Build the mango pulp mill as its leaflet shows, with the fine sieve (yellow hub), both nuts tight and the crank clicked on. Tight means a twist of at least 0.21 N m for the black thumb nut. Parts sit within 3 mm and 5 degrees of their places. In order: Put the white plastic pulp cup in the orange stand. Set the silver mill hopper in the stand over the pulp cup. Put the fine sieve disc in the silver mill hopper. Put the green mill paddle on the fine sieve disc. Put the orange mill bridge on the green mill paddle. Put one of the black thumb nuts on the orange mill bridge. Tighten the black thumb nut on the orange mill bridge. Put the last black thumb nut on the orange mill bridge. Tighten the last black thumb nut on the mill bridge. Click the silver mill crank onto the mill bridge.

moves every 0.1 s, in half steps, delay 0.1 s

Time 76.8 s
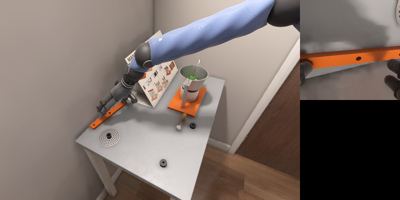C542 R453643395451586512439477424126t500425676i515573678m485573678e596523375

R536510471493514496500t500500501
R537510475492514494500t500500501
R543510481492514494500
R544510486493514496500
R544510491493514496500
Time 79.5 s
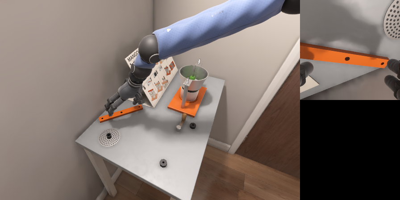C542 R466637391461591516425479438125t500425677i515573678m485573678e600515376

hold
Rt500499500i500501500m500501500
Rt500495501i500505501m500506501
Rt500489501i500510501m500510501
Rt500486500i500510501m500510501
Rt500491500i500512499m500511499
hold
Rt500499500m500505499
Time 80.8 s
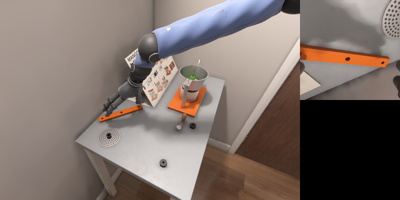C542 R467635390463592516419477446143t500416677i515582679m485582678e601514376

R512450489475560497500t500509500i500489500m500489500e489498494
R509452486472568496500t500507500i500489500m500488500e483504494
R507452487473572495500t500506500i500489500m500489500e478506491
R502460490476572495500t500506500i500496500m500496500e469512488
R493470493476572495500t500506500i500496500m500497500e459518483
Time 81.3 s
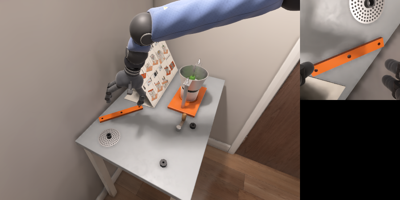C542 R470623388473595513404473503117t500428677i515568678m485567678e599513375

R487488498478574494500t500497500i500498500m500498500e447528479
R479510504479574492500t500500501i500494500m500494500e434542474
R476530509482572490500t500503500i500499500m500499500e422554467
R476540512482572487500i500498500m500498500e411558455
R477544514485566487500t500503499i500502500m500502500e400544441
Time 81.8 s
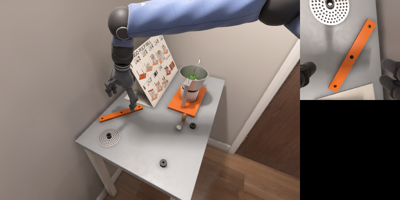C542 R466626389487599507428486569110t500431677i515564678m485563678e586520369

R476546515489554486500e393540425
R477546514492540486500e393544417
R483544508497522491500e421546437
R489534505e457538466
R499520501503500500500
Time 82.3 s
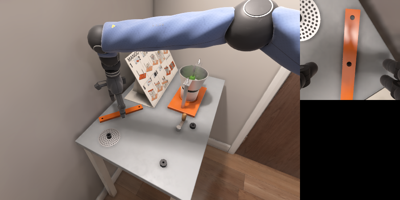C542 R460640393500600499459501591109t500433677i515565678m485565678e562532352

hold
hold
hold
hold
hold
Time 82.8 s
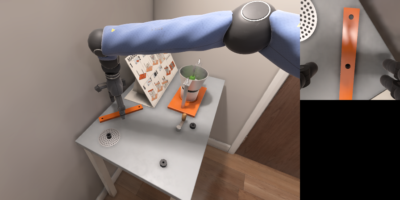C542 R460640393500600500459500591109t500433677i515565678m485565678e562533352

R503498497
R504498499
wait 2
Rt500501500
R502500496t500509500i500491500m500491500
R502502496t500512500i500489500m500489500
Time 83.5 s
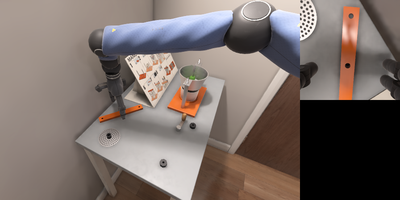C542 R461641393500600500459500591105t500436677i515563678m485563678e562533353

R503502497t500510500i500489500m500488500
Rt500506500i500488500m500488500
R502500496t500504500i500488495m500488494
R502502496t500505500i500488490m500488489
R502502496t500508497i500487483m500487483
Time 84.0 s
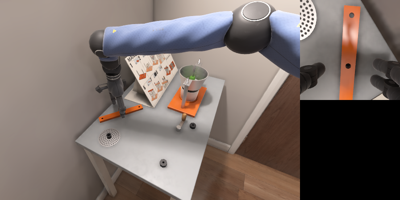C542 R461642393500600500459500591075t500447677i515545675m485544675e562533353

R503502497t500512490i500489487m500489488
R502502496t500512485i500496492m500497493
R502502496t500512486i500497498m500497498
R502502496t500508495i500501499m500497499
Rt500499505i500499499m500495499
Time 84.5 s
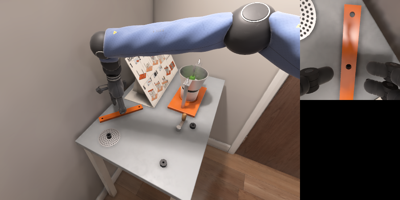C542 R461643393500600500459500591045t500465661i515533660m485532660e563533353

R502502496t500496504i500498500m500499500
R502502496t500501496
R503502497t500505493
R503502497t500502496i500499500m500499500
Rt500500498m500501500
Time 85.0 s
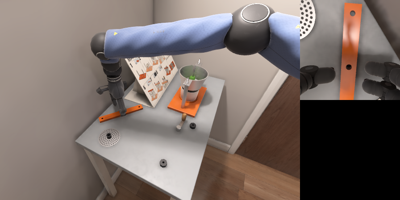C542 R461644393500600500459500591041t500467659i515531660m485530660e563534354

R502502496t500501500
Rm500501500
R502502496t500501500
hold
R503502497
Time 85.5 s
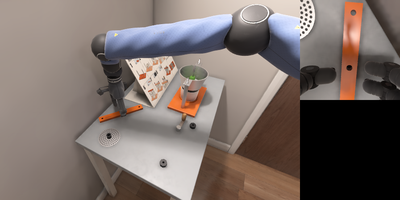C542 R461645392500600500459500591040t500468659i515531660m485531660e563535354

R503502497
hold
R500500497
R503504497
R504520496500502500500
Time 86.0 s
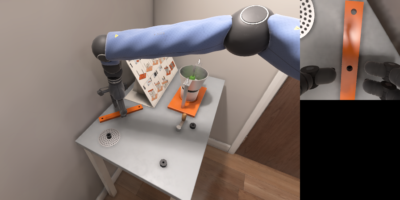C542 R462646392500600500459500591040t500468659i515531660m485531660e563535355

R503534497
R501536499500502500500
R502526496
R502512496
hold
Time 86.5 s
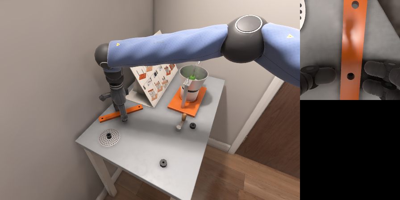C542 R462654392500600500460500592040t500468659i515531660m485531660e563540355

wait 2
Rt500505500i500495500m500495500
R501498499
Ri500495500m500495500
Rt500503500i500495500m500495500
R500498497i500495500m500495500
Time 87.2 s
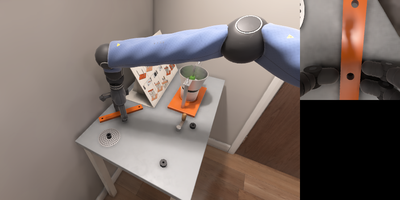C542 R462654392500600500460500592031t500472659i515526660m485526660e563541355

Rt500503500i500501500m500500501
Rt500499500i500500499m500500499
Rt500501499i500498499m500498499
Rt500502498i500496498m500496498
Rt500503498i500496499
Rt500504499i500495499m500496499
Ri500496499
Rm500496499
Ri500496499
hold
R502494496
R503474492
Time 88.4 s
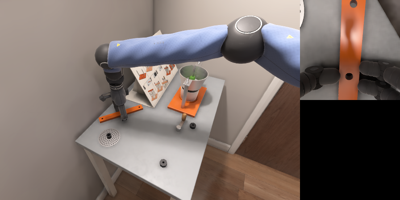C542 R462654392500600500460500592026t500474658i515522660m485523660e563541355

R509452486e511470506
R523432478503500506500t500505498i500495499m500495499e547446535
R537420473507500510500e583438559
R550416477511498517500e606438570
R557418482514494520500e617442568
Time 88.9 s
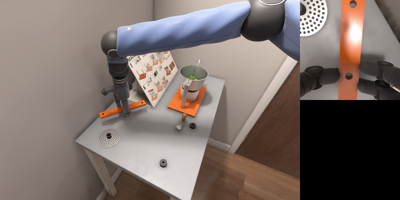C542 R469637388492599506460491591026t500474659i515522661m485522660e582525368

R565420490515488519500e624446561
R572424498515484516500e620452551
R576428508514480512500e611450538
R579432513511478506500
R580434520510476499500
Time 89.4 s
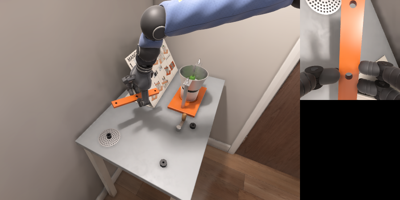C542 R486619389477596518450473582026t500474659i515522661m485522660e608512379

R580440526507476493500
R580444529506476489500e568460505
R583446532505474487500e565460502
R583446535500474483500e557464499
R581450539495476480500e540468495
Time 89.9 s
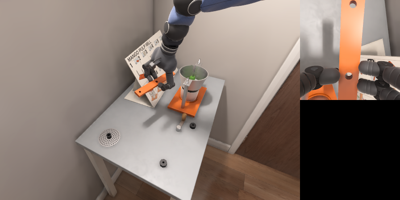C542 R511603398480596518429473565026t500474659i515522661m485522661e635498382

R581456542489476477500e526470492
R581458544485478476500e513454482
R581460547482480478500e506452478
R582462549485482481500e510466485
R573478541490488487500e513488496
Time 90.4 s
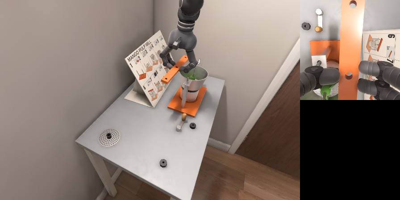C542 R534593410495600503414494551026t500474659i515522661m485522661e643487378

R553494532493494493500e513502502
R531502521
R511502506
R500502497
hold
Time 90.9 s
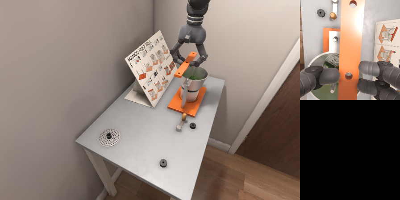C542 R541593415498600500412498548026t500474659i515522661m485522661e646487378

R500498497501500499500
hold
hold
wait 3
R499496496i500495497m500496498
hold
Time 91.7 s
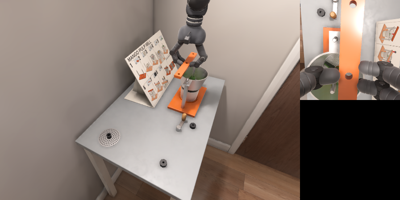C542 R541594415499600500412499548026t500474659i515522661m485522661e645487378

R499494496
hold
hold
R517498509
R536502521499500499500
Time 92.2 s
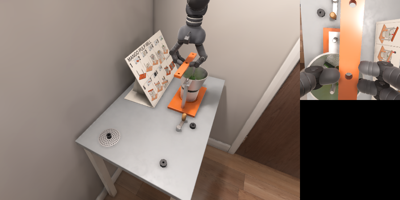C542 R542594415499600500412499548026t500474659i515521660m485522660e646487378

R549504525499500496500
R546502525e518504505
R535500519e517502503
R525502512
R514510506
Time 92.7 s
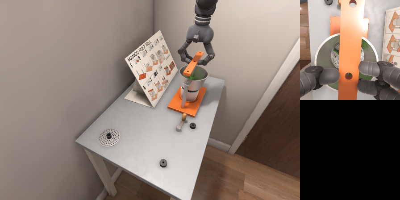C542 R553595422500600499412501548026t500474659i515521660m485522660e652488379

R506514500
R500516497
R499514496
R500506497
hold
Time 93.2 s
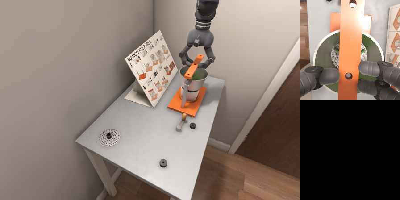C542 R554600422501600499412501548026t500474659i515521660m485522660e653491380

R500496497
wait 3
R499498499
R499502499
R500504497
R500504497
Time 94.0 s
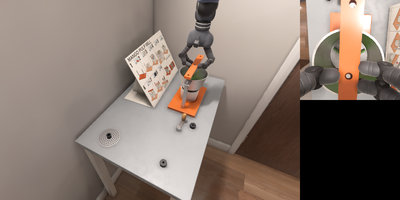C542 R554601423501600500412501548026t500474659i515521660m485522660e653491381

R500502497
hold
hold
hold
R499512496500498497500
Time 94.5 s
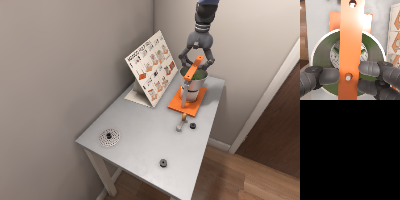C542 R554602423501600500412501548026t500474659i515521660m485522660e653492381

R499528496
R500528497e493516507
R500514497e496510504
Re497508503
hold
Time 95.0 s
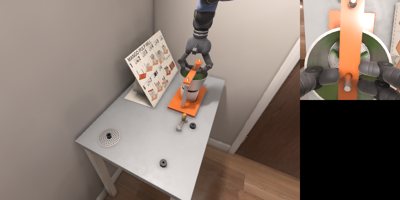C542 R554608423502600499412502547026t500474659i515521660m485522660e651494382

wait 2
R500498497t500502499i500498499m500498499
Rt500501500i500499500m500499500
Rt500499500i500501500m500501500
Rt500497500i500503500m500503500
Rt500496500i500504500m500504500
Rt500496500i500504500m500504500
Rt500499500i500504500m500504500
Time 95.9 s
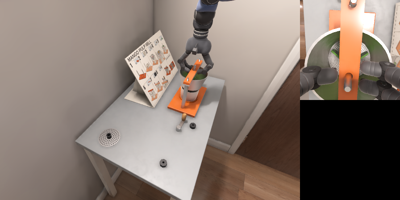C542 R554608423502600500412502547034t500469659i515526660m485526661e651494382

hold
hold
hold
Rt500501500
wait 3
R500468497
R499440493
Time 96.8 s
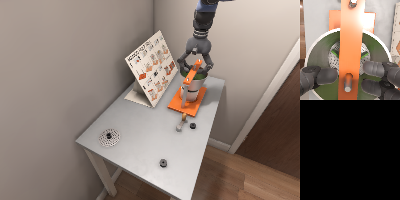C542 R554608423502600499412502547036t500470659i515528660m485528661e652494382

R498426474503492503500e515464483
R497430450508482506500e533460482
R499446421520470512500e563466485
R500470398528460518500e582478488
R500494387532452516500
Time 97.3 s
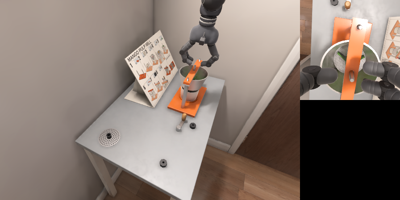C542 R553593413496600507407494535036t500470659i515528660m485529661e661485378

R497516381531446512500
R496542388523440503500e527508502
R495562402513438493500e500514508
R495582419506438486500e473524515
R496596435501438480500e458532520
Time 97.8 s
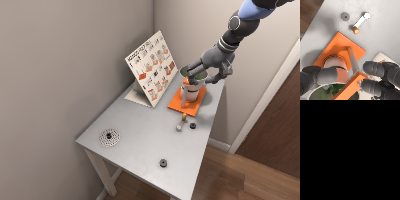C542 R552602383481595524404487475036t500470659i515528660m485529661e668484377

R497604453489440474500e446540524
R498608469480444470500e426546524
R496606482478452471500e423552524
R496602490481460477500e429556521
R499582493488474487500e456564523
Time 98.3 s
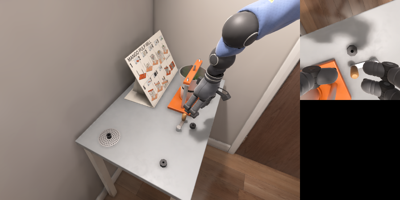C542 R551631373497600504427501431036t500470659i515528660m485529661e649496382

R502558496494488497500e485570525
R501530499e501550518
R500508497500500500500e504524510
R497496497
hold
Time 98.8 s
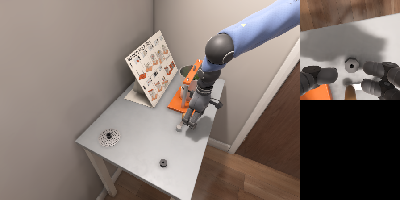C542 R552643373500600500434500425036t500470659i515528660m485529661e647505386

hold
hold
hold
R501498499
hold
hold
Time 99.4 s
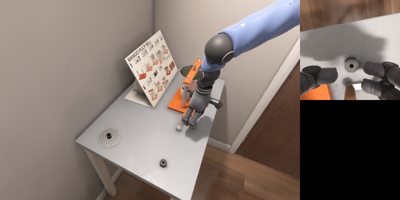C542 R552643373500600500434500425036t500470659i515528660m485529661e647505386

R500524500
R500550500
R501552499500498500500
R500536497e489522505
R500516497501500501500
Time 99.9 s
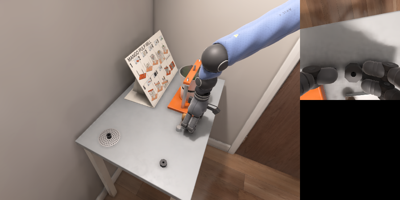C542 R552653373501600499434500424036t500470659i515528660m485529661e644511388

hold
hold
R499498496t500505500i500495500m500495500
hold
Ri500495500m500495500
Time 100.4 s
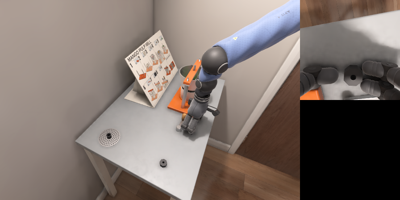C542 R552653373500600500434500425031t500473659i515526660m485526660e644511388

R497498497t500503500i500495500m500495500
Ri500495500m500495500
Rt500503500i500495500m500495500
R500498497t500503500i500495500m500495500
Rt500499500i500499500m500498500
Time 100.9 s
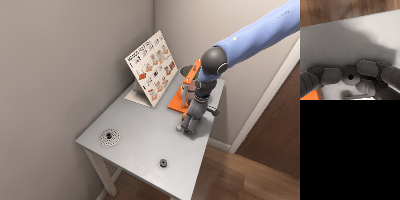C542 R551653373500600500434500425020t500476659i515518661m485518661e644511388

Rt500501499i500498499m500498499
Rt500504497i500496497m500497497
R500496497t500507496i500495497m500495497
R500476497500498500500
R500450497501494501500t500507498i500494498m500494498
R501420499506478503500
R503398500511460506500e536434480
